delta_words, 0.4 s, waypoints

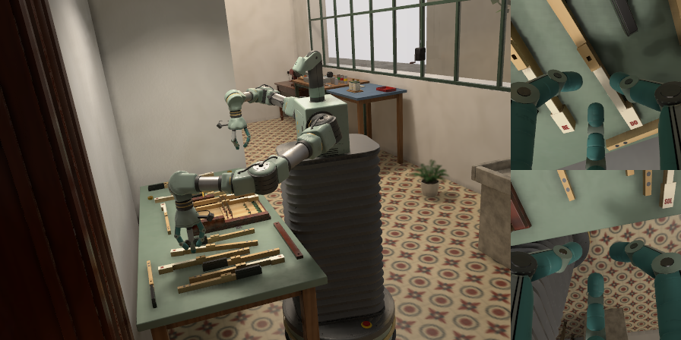R -145 550 2086, 0 100 0, 45 0 89, 32, tips 0 -24 147, 20 12 147, -21 12 146. L -307 698 1338, 1 100 0, 23 0 -97, 32, tips 0 24 147, 21 -12 146, -21 -12 147. Base. Camera 771, -4 31 95, 99 12 0

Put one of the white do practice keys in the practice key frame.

R right 0 open 1t500500500i500500500m500500500 L down 55 away 2 tipaway 0 open 1i500500500m499500500 B500500500
